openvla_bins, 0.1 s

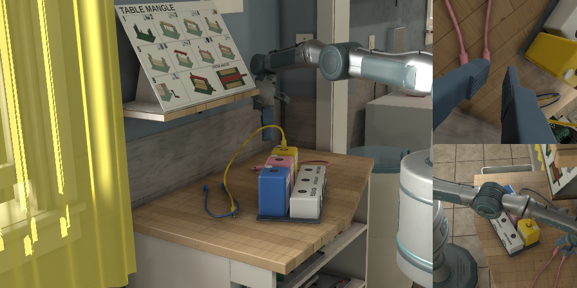R 173 -22 1925, 4 99 -17, 3 -17 -99, 22. Base. Camera 596, -4 -97 -25

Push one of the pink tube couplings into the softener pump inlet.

120 140 129 132 116 126 62 128 128 128
